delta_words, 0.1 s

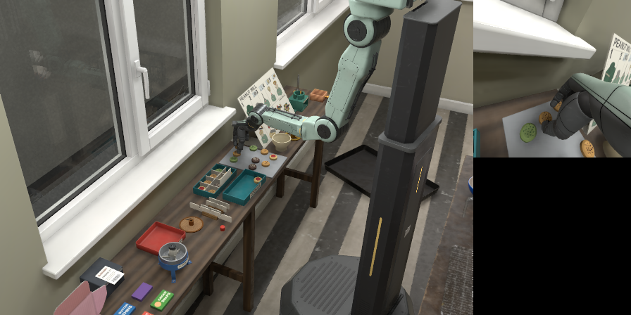R -5 1270 2001, -20 98 -5, -24 0 97, 22, tips 19 28 149, 20 86 150, 8 52 89, -14 48 79. Camera 1321, 0 55 83, 100 1 0

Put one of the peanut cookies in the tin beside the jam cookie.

R right 0 open 3t500499500i500501500m500500501r500500500
